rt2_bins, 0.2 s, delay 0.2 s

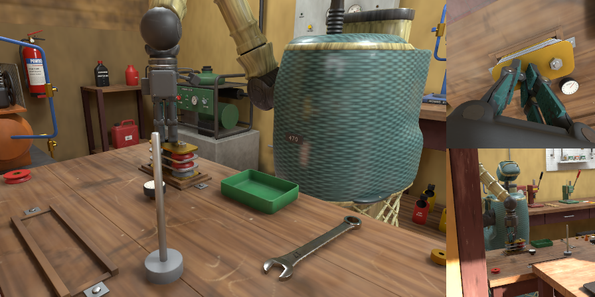R 554 -102 897, 0 0 -100, 52 85 0, 12. Camera 880 506 1075, -60 -74 -30, -77 63 0

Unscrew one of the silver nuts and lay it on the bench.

0 128 128 127 128 128 209 254
